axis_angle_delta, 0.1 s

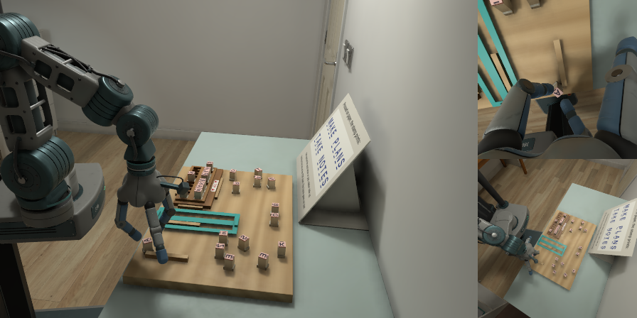R 329 -209 82, 0 0 -100, -94 -34 0, 25, tips 0 -22 157, 124 0 138, 0 22 157, -123 0 138. Base. Camera 427 -978 635, 13 89 -43, 99 -12 3

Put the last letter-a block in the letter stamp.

position: -0.1 0.0 -1.3; gripper: 2.5; thumb: 0.0 0.1 0.0; index: 0.0 0.0 0.0; middle: 0.0 0.0 0.0; ring: 0.0 0.0 0.0
base: 0.0 0.0 0.0
